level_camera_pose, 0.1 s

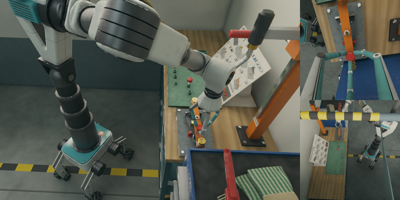R 223 676 487, 0 100 0, 75 1 -66, 24, tips 0 -17 199, 17 9 199, -16 10 199. Base. Camera 1583, 1 72 69, 100 -2 0
R556669372500600500575501434024t500500500i500500500m500500500 B500500500

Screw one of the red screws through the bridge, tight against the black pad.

R556669372500600501520501402026t500526491i460481479m537477481
